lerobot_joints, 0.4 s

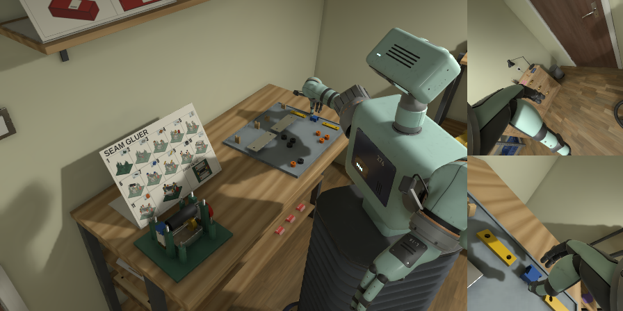R joints -37 36 64 76 46 -98 106, -130 -769 54, 1 0 -100, -78 -62 0, 38, tips 13 14 105, 18 64 105, 3 65 106. L joints 116 119 -70 127 137 -115 92, 316 390 476, 0 0 -100, -94 -34 0, 81, tips 13 10 103, 18 -89 104, 3 -90 105. Torso joints 308. Base. Camera 608 659 992, -18 -77 -61, -97 23 0
{"right_j1.pos": -36.9, "right_j2.pos": 36.2, "right_j3.pos": 63.7, "right_j4.pos": 75.7, "right_j5.pos": 46.2, "right_j6.pos": -98.0, "right_j7.pos": 105.7, "right_grip.pos": 48, "right_thumb_x.pos": 13.0, "right_thumb_y.pos": 13.6, "right_thumb_z.pos": 104.9, "right_index_x.pos": 17.8, "right_index_y.pos": 64.4, "right_index_z.pos": 105.5, "right_middle_x.pos": 3.3, "right_middle_y.pos": 64.8, "right_middle_z.pos": 105.8, "left_j1.pos": 116.1, "left_j2.pos": 119.0, "left_j3.pos": -70.5, "left_j4.pos": 127.5, "left_j5.pos": 136.6, "left_j6.pos": -115.3, "left_j7.pos": 91.6, "left_grip.pos": 100, "left_thumb_x.pos": 12.7, "left_thumb_y.pos": 10.3, "left_thumb_z.pos": 103.3, "left_index_x.pos": 17.8, "left_index_y.pos": -89.0, "left_index_z.pos": 104.3, "left_middle_x.pos": 3.4, "left_middle_y.pos": -89.5, "left_middle_z.pos": 105.2, "t1.pos": 308.1, "forward.pos": 0.0, "left.pos": 0.0, "turn_left.pos": 0.0}

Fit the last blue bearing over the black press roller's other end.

{"right_j1.pos": -36.3, "right_j2.pos": 36.0, "right_j3.pos": 62.7, "right_j4.pos": 74.1, "right_j5.pos": 44.8, "right_j6.pos": -95.5, "right_j7.pos": 105.1, "right_grip.pos": 48, "right_thumb_x.pos": 13.1, "right_thumb_y.pos": 13.8, "right_thumb_z.pos": 104.9, "right_index_x.pos": 17.8, "right_index_y.pos": 64.5, "right_index_z.pos": 105.5, "right_middle_x.pos": 3.3, "right_middle_y.pos": 64.8, "right_middle_z.pos": 105.7, "left_j1.pos": 116.1, "left_j2.pos": 119.0, "left_j3.pos": -70.5, "left_j4.pos": 127.5, "left_j5.pos": 136.6, "left_j6.pos": -115.3, "left_j7.pos": 91.6, "left_grip.pos": 100, "left_thumb_x.pos": 12.7, "left_thumb_y.pos": 10.3, "left_thumb_z.pos": 103.3, "left_index_x.pos": 17.8, "left_index_y.pos": -89.0, "left_index_z.pos": 104.3, "left_middle_x.pos": 3.4, "left_middle_y.pos": -89.5, "left_middle_z.pos": 105.2, "t1.pos": 308.1, "forward.pos": 0.0, "left.pos": 0.0, "turn_left.pos": 0.0}
